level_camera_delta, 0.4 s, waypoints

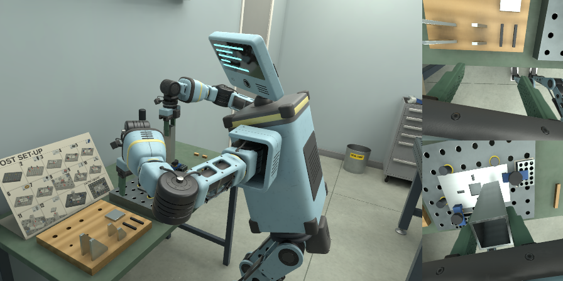R -164 462 1304, 0 100 0, 42 0 91, 40. L -229 514 875, -10 99 9, 63 0 78, 79. Base. Camera 719, 2 35 94, 100 -6 0

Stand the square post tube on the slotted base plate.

R474551448500507500490 L500500500500500500500 B500500500
